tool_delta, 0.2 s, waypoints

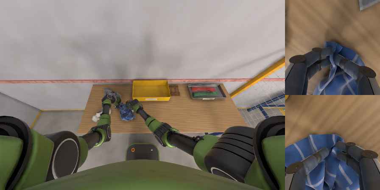R -116 940 399, 1 100 -1, 71 -2 -70, 13, tips 0 -16 145, 12 15 147, -12 15 147. L -259 963 451, -1 100 -1, 81 2 59, 0, tips 0 6 142, 12 -9 144, -12 -8 144. Base. Head 0 58. Camera 978, 0 85 53, 100 0 0

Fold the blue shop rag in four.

R500499494500500498508t500496500i500505500m500504499 L500500502500500500500t500479487i500518491m500518491 B500500500
